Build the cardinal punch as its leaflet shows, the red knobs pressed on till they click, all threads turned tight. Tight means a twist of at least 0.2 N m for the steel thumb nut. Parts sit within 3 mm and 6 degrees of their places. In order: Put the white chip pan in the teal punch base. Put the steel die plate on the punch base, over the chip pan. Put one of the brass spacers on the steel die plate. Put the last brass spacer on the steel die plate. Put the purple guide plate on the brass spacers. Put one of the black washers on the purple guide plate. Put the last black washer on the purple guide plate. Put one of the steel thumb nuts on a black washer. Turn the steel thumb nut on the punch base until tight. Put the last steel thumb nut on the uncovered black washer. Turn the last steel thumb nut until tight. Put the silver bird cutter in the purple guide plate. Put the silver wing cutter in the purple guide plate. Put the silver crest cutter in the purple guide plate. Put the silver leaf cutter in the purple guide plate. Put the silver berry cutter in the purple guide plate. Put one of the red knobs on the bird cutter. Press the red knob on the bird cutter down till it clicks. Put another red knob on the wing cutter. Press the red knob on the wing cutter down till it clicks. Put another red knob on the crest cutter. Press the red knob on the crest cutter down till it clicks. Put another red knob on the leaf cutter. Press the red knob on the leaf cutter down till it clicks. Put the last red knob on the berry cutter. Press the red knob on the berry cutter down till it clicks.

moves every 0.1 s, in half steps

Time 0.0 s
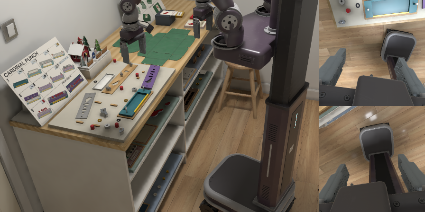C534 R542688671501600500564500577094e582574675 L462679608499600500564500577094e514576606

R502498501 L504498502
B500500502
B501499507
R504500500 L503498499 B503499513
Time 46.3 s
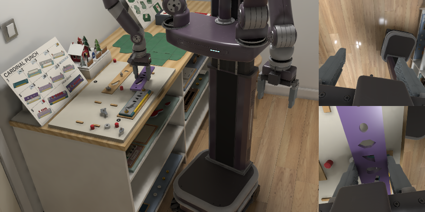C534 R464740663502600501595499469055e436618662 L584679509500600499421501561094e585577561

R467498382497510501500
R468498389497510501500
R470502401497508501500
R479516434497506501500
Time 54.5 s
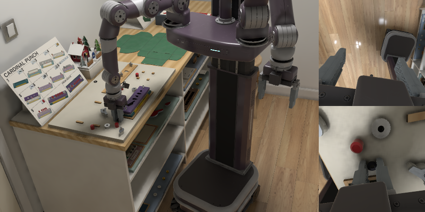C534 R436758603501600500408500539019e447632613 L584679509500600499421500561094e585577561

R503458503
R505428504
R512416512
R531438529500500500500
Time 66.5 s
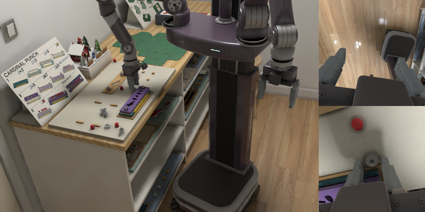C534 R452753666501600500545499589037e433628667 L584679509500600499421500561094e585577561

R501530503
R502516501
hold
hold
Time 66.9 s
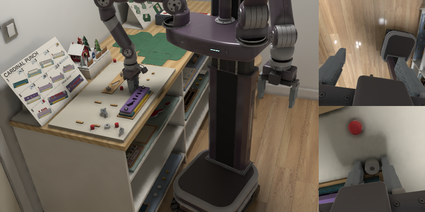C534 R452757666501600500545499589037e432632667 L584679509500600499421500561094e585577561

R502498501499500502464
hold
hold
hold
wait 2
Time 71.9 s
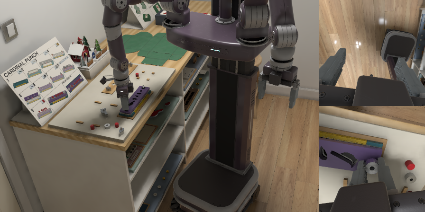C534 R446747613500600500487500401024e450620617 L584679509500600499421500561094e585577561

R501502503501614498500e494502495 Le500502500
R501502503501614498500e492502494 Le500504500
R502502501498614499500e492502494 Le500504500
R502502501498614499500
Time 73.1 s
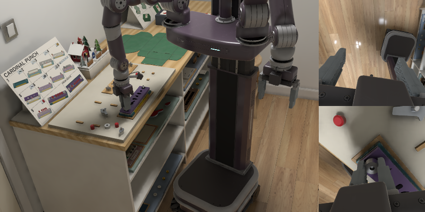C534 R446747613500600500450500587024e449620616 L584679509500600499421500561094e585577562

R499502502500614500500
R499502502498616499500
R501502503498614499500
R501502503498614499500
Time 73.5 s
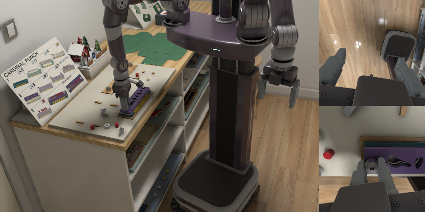C534 R446747613500600501530499595024e451620617 L585679509500600499421500561094e585577562

R501502503498614499500
R501502503498614499500
R501502503500614500500
R501502503500612500500
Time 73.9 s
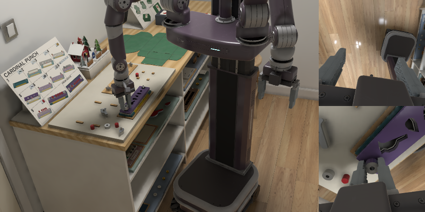C534 R446747613500600500591499541024e452620619 L584679509500600499421500561094e585577562

R501502503500612500500
R501502503500614500500e498504499
R501502503500612500500e498504499
R501502503501604498500
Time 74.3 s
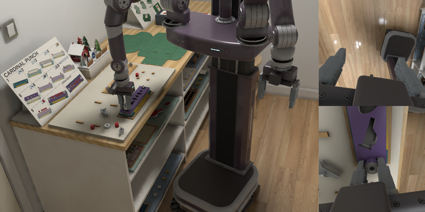C534 R446747613500600500592500461024e452620619 L584679509500600499421500561094e585577562

R501502503501568498500e496502498
R501502503500526500500e469500475
Re471500476
Re471500476
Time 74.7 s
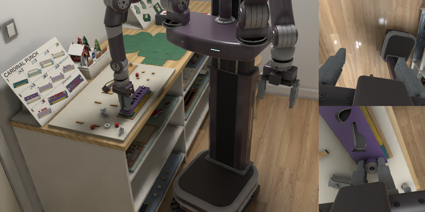C534 R446747613501600500576500435024e452620618 L584679509500600499421500561094e585578562

hold
hold
R501502503500500500511
hold
hold
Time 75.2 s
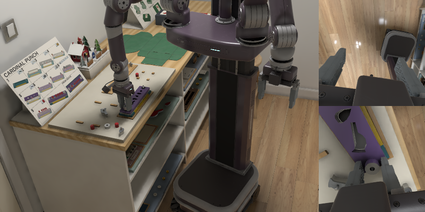C534 R445748613500600501576500435035e452621618 L584679509500600499421500561094e585578562

hold
R501498503500492500500
R501498503500454500500
R503498503500412500500
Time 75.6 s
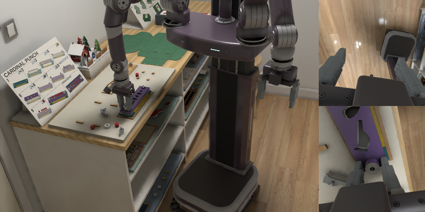C534 R446748613501600501589500454035e452621618 L584679509500600499421500561094e585578562

R502498501500392500500
R502500501498390499500
R501500503498390499500
R500498504500390500500
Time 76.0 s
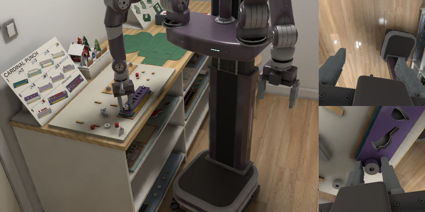C534 R446748613501600500594499534035e452621619 L584679509500600499421500561094e585578562

R499498502500390500500
R499500502500390500500
R501500503500388500500
R501498503500390500500
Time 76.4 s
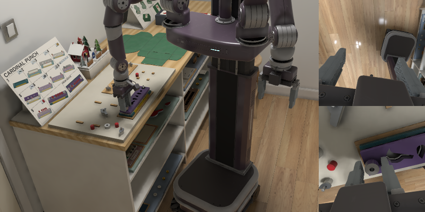C534 R446748613501600501539499592035e451621618 L584679509500600499421500561094e585578562

R501498503500390500500
R501498503500390500500
R501498503500390500500
R499498502500390500500
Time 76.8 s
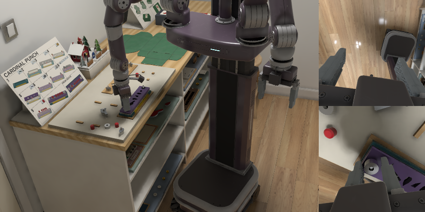C534 R446748613501600501459500591035e452620618 L584679509500600499421500561094e585578562

R501500503500390500500
R502500501500392500500
R500498500500392500500
R499498502500390500500
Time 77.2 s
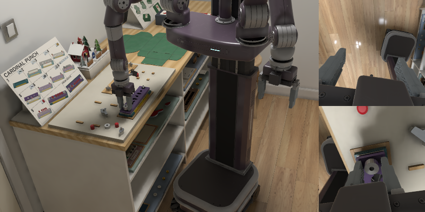C534 R445748613500600500405500532035e452621618 L584679509500600499421500561094e585578562

R501500503500388500500
R501500503500392500500
R499498502500392500500
R499498502500388500500
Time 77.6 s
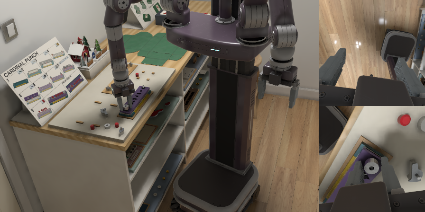C534 R445748613501600500412501453035e452621618 L584679509500600499421500561094e585578562

R501498503500388500500
R502498501500390500500
R500498500500392500500
R499500502500390500500
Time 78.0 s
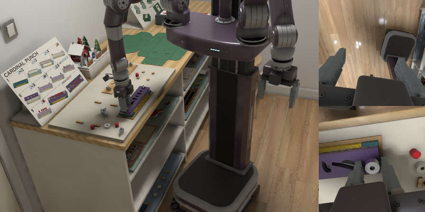C534 R446748613501600501475501403035e452620618 L584679509500600499421500561094e585578562

R499500502500390500500
R501498503500398500500
R502498501498436499500
R502498501498478499500
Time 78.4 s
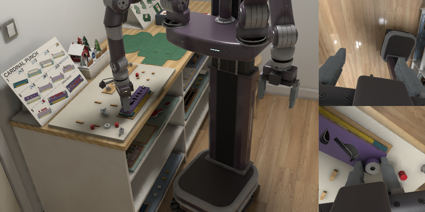C534 R446748613501600500534500406035e452621618 L584679509500600499421500561094e585578562

hold
R499500502499502502466
hold
R501498503
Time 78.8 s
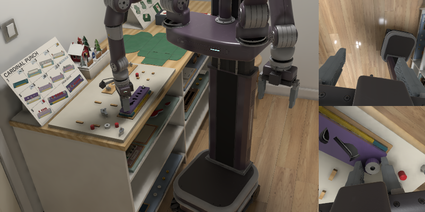C534 R445748613500600500534500406035e452621619 L584679509500600499421500561094e585578562

hold
hold
hold
hold
hold
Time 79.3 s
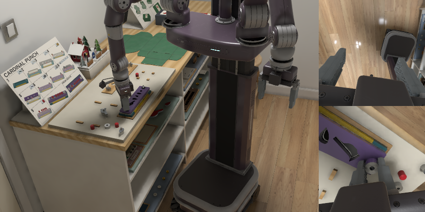C534 R446748613500600500534500406024e452621619 L584679509500600499421500561094e585578562

R501500503500508500500
R501500503500546500500
R501500503500586500500
R501500503500608500500
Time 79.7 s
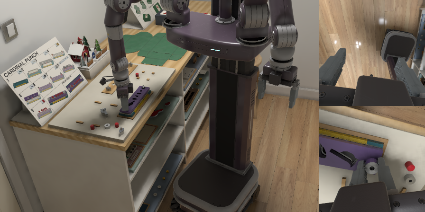C534 R445748613500600500492500400024e452621619 L584679509500600499421500561094e585578562

R501500503500610500500
R501500503500610500500
R501500503500612500500
R502500501500610500500
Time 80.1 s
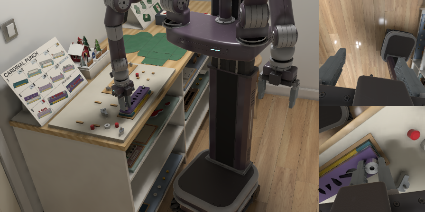C534 R445748613500600501421501438024e452621618 L584679509500600499421500561094e585578562

R502500501500610500500
R502500501498612499500
R502500501498612499500
R502500501500610500500
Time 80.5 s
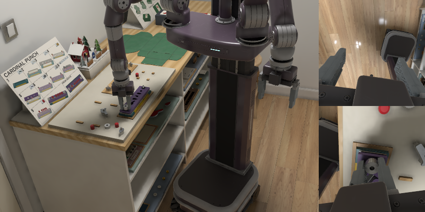C534 R446748613501600501401501516024e452621618 L584679509500600499421500561094e585578562

R500500500500610500500
R500500500500610500500
R500500500499612502500
R499500502499610502500
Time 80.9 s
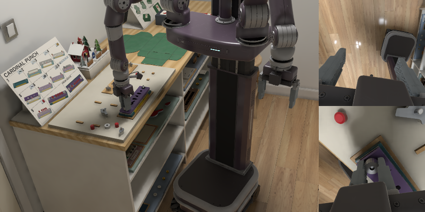C534 R446748613500600501445500583024e452621618 L584679509500600499421500561094e585578562

R499500502500612500500e496500498 Le500502500
R499500502500610500500
R499500502500610500500
R499500502500610500500
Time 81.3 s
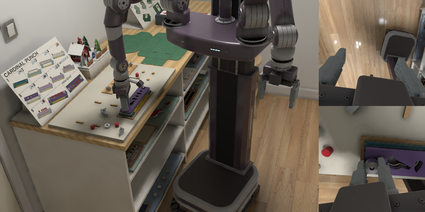C534 R446748613501600501524499597024e452621618 L584679509500600499421500561094e585578562

R499500502499610502500
R501500503499610502500
R501500503500610500500
R501500503500610500500
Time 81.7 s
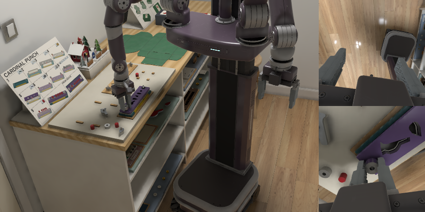C534 R446748613501600500587499549024e452621618 L584679508500600499421500561094e585578562

R501500503500612500500
R501500503500610500500
R501500503500610500500
R503500503500610500500
